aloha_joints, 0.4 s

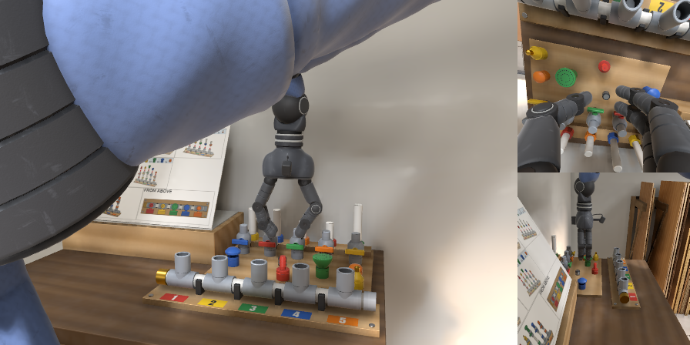R joints 119 27 -116 109 -69 21 59, 722 -85 928, -2 3 -100, -35 93 3, 38, tips 0 -31 176, 15 29 178, -15 30 178. Torso joints 568. Camera -35 -471 1168, 85 51 -14, 51 -86 -1
[2.070, 0.477, -2.027, 1.896, -1.205, 0.366, 1.025, 0.25, 0.000, -0.031, 0.176, 0.015, 0.029, 0.178, -0.015, 0.030, 0.178, 0.568]

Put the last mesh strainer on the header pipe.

[2.022, 0.436, -2.041, 1.840, -1.180, 0.331, 1.002, 0.25, 0.000, -0.032, 0.176, 0.015, 0.030, 0.178, -0.015, 0.030, 0.178, 0.568]
